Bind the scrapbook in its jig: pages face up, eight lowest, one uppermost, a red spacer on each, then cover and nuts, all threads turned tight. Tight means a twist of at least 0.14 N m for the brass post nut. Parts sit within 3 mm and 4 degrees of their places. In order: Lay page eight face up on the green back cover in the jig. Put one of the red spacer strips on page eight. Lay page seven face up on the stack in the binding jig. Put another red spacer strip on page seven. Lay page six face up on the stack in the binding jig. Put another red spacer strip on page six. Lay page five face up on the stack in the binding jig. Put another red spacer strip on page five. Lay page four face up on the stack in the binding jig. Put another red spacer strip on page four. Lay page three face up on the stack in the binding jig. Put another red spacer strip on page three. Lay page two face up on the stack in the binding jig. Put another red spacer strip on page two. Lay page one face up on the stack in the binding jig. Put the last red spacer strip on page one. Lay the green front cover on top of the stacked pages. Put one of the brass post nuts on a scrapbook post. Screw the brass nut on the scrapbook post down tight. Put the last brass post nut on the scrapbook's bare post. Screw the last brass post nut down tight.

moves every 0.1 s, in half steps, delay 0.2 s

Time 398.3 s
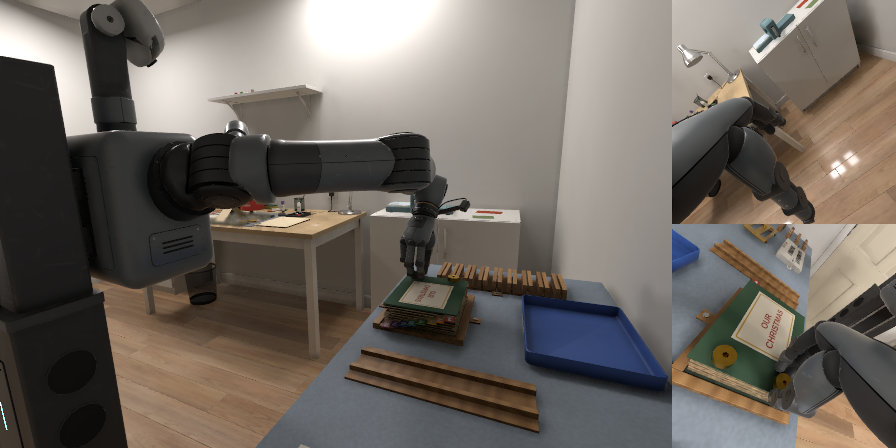C511 R551568451500600499441500419022t517527624i525565625m506565625r487540566e528502396 L442527546501600500449501414096t517513622i529394623m506393625r482393621e351526513

Ri500495500
R500502500t501506499i500498499m500497499
Rt502518495i499493497m500491497r500501498
Rt503528490i499488495m500487494r500500497
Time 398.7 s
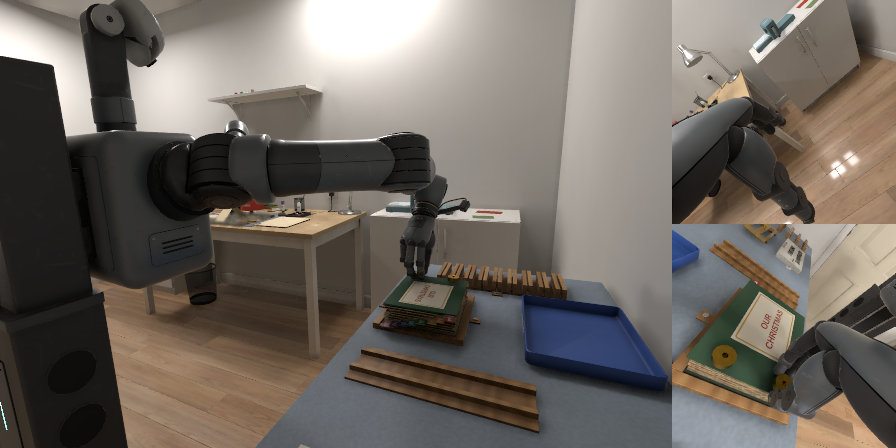C511 R551568451500600499441500419022t517526624i525561625m506566625r487540566e528502396 L442526546501600500449501414096t517513622i529394623m506393625r482393621e351526513

Rt503527490i499487495m500488495
R500502500500504500500t503527490i499487495m500487494r500500497
R499502498500520500500t503528489i499486495m500486494r500500497
R499502498502536499500r500500497
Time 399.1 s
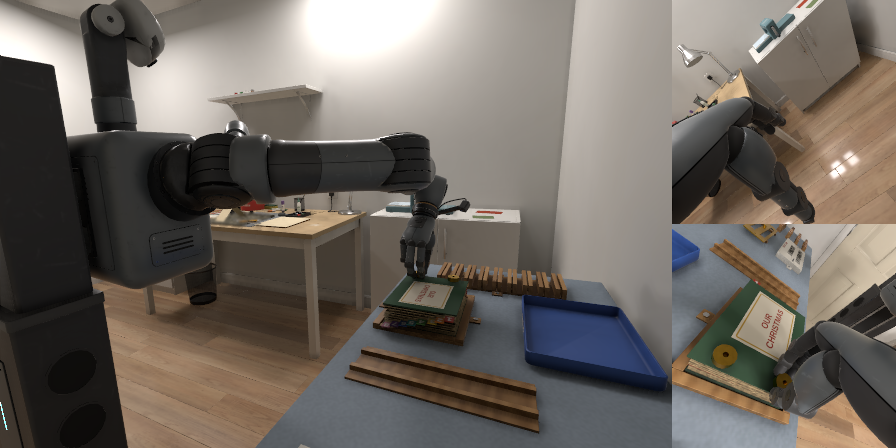C511 R551569451500600499441500419016t517529623i525560624m506564624r487540564e528502396 L442527546501600500449501414096t517513622i529394623m506393625r482393621e351526513

R499502498502544499500t504528489i499487495r500500497
R498502501501546502500
R496502502501548502500t506529489r500501497
R496502502500548500500t504527489i499491496
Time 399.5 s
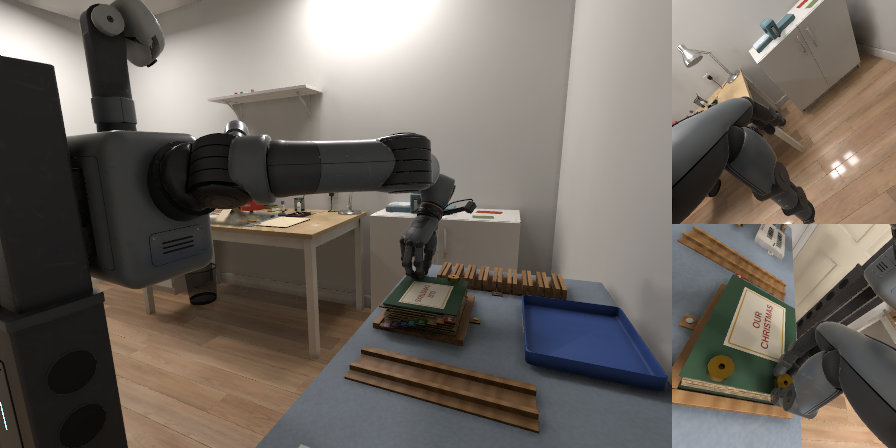C511 R552569450501600500422500438014t516530623i524557623m506564624r487540560e529503394 L442526546501600500449501414096t517513622i529394623m506393625r482393621e351526513

R497502504500548500500
R500500500500492500500t508527489i499493497m500484493r500501499
hold
R499500503t510527489r500501499
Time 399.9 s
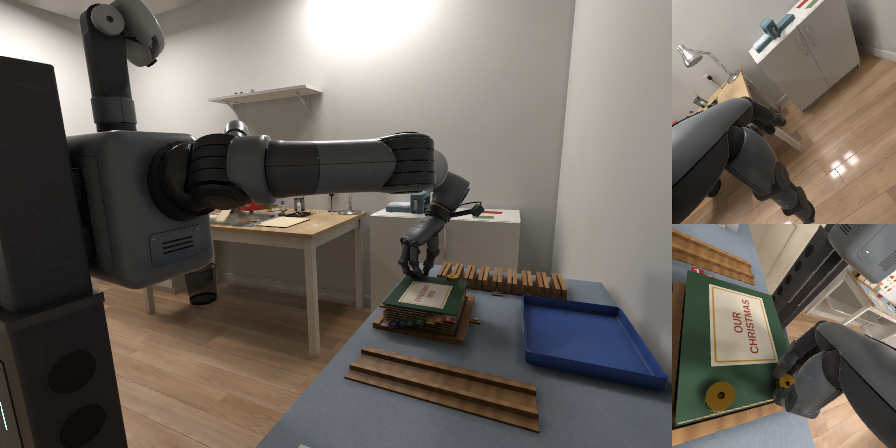C511 R551569450500600500407500463013t511531622i524555622m506565624r487541557e529503392 L442526545501600500449501414096t517513622i529394623m506393625r482393621e351526513

hold
hold
Rt506520493i500494498m500488495
Rt502507498i500498499m500496498
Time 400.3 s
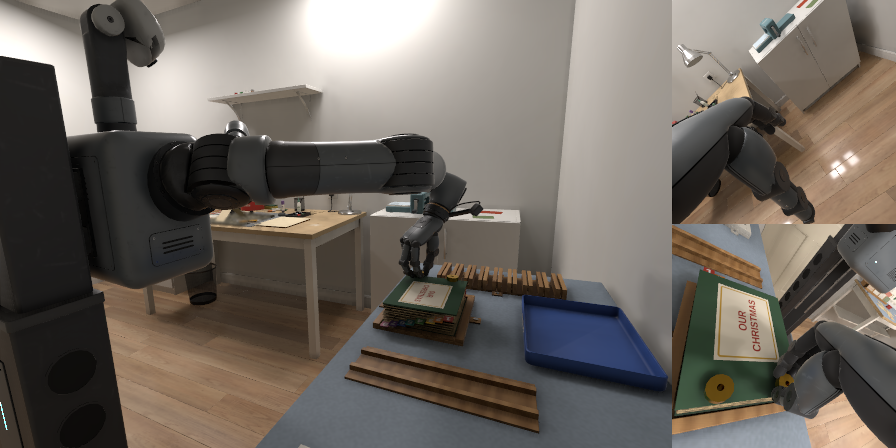C511 R551569450500600500412500452013t514531622i524556623m506565624r486542556e529503392 L442527546501600500449501414096t517513622i529394623m506393625r482393621e351526513

Rt500499500i500501500m500501500
Rt500499500i500501500m500501500
Rt500498500i500502500m500502500
Rt500498500i500503500m500502500
Rt500494500i501508500m500506500r500499502
Rt501495500i501511501m500506500r500499505
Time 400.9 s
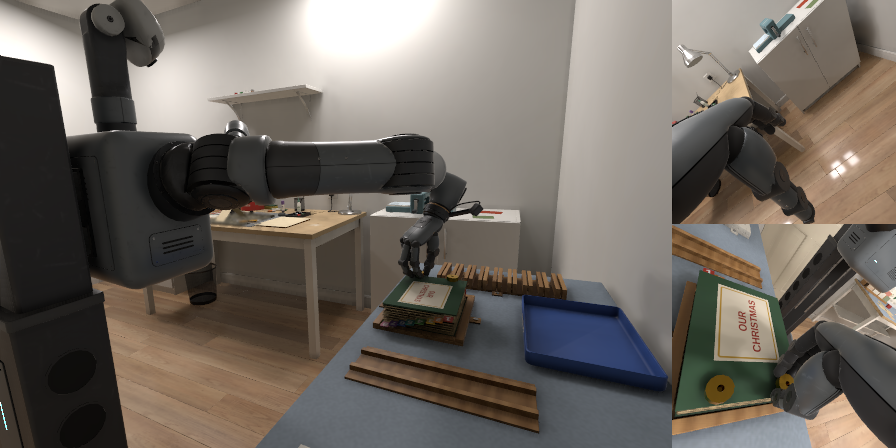C511 R551569450500600500412500452019t515528623i525559623m506567624r486542556e529503392 L442526546501600500449501414096t517513622i529394623m506393625r482393621e351526513

Rt502497501i501512502m500507501r500500506
Rt502499501i500506501r500499506
Ri500503501m500502501r500499505
R500498500m500499500r500499504
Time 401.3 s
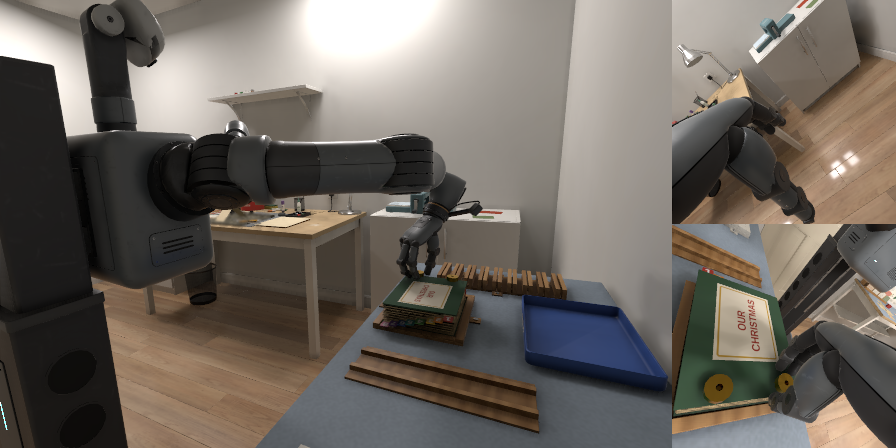C511 R551569451500600500412500452032t516524623i526570624m506574624r487541562e529503393 L442527546501600500449501414096t517513622i529394623m506393625r482393621e351526513

R501494497500504500500 L502500499
R501494497500528500500m500498500
R499498498500552500500i500499500m500497500
R499500498500562500500m500497500
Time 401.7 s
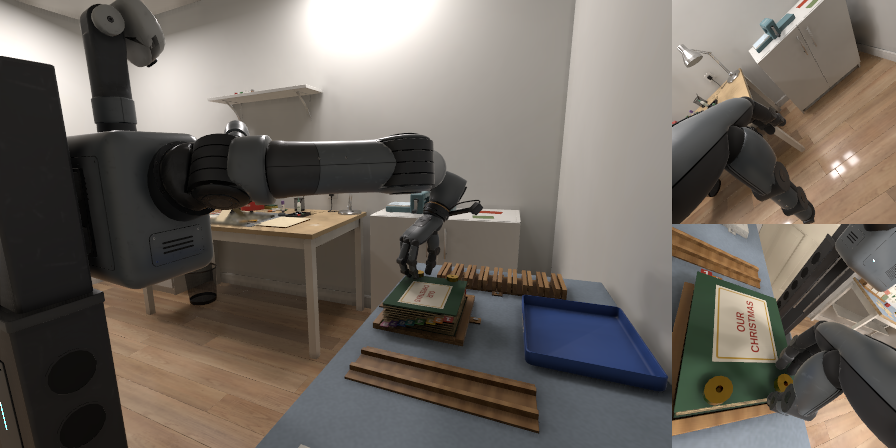C511 R551568451500600500408500460033t517523624i526571625m506573624r487540566e529503391 L442527546501600500449501414096t517513622i529394623m506393625r482393621e351526513

R499500498500560500500e500484466
R500498500500538500500
R499498503 L498500501
Rm500499500
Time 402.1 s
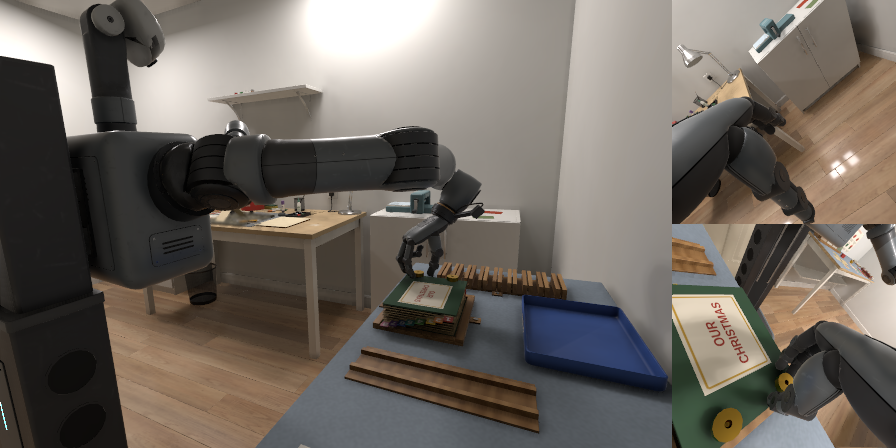C511 R551568450500600499400500498031t517523624i526570625m506571625r487540566e529500385 L442526545501600500449501414096t517513622i529394623m506393625r482393621e351526513

R500500500500500500500
hold
hold
R496502502
